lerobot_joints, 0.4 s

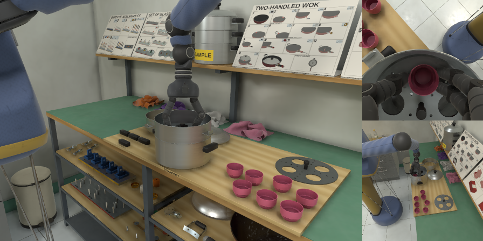R joints 111 28 -125 118 -70 13 39, 607 -170 144, -16 -15 -98, -71 70 1, 47, tips 0 -35 176, 15 34 178, -15 34 178. Torso joints 787. Camera -44 -806 473, 68 67 -31, 70 -71 0
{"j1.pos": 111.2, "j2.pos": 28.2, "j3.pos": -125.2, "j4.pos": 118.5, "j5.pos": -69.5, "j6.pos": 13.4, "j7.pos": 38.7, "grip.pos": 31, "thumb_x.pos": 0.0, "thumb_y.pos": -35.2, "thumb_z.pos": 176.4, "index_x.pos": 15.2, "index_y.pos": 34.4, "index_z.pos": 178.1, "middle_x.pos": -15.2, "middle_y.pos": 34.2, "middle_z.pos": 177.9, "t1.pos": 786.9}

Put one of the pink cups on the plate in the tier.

{"j1.pos": 111.3, "j2.pos": 27.9, "j3.pos": -125.2, "j4.pos": 118.5, "j5.pos": -69.8, "j6.pos": 13.2, "j7.pos": 38.9, "grip.pos": 37, "thumb_x.pos": 0.0, "thumb_y.pos": -40.7, "thumb_z.pos": 176.6, "index_x.pos": 15.2, "index_y.pos": 40.4, "index_z.pos": 178.3, "middle_x.pos": -15.2, "middle_y.pos": 39.6, "middle_z.pos": 177.9, "t1.pos": 786.8}
